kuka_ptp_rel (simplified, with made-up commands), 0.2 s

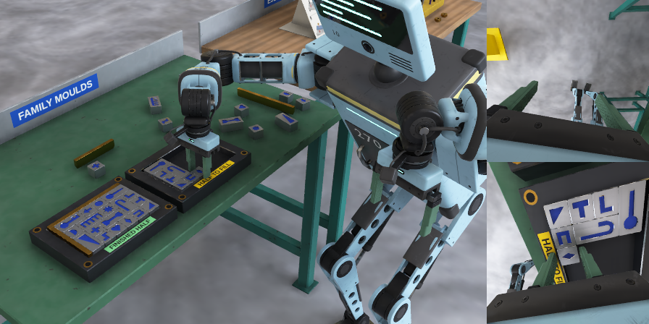R joints 112 54 -73 106 -94 100 36, 509 -290 55, 0 0 -100, 26 -97 0, 43. L joints 7 130 47 104 128 -94 40, 443 316 275, 0 0 -100, 0 -100 0, 110. Torso joints 329. Base. Camera 1199 830 997, -49 -66 -57, -80 60 0

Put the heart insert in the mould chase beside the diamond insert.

R: PTP_REL {A1 0.96, A2 0.96, A3 0.92, A4 0.72, A5 1.24, A6 1.38, A7 1.65}
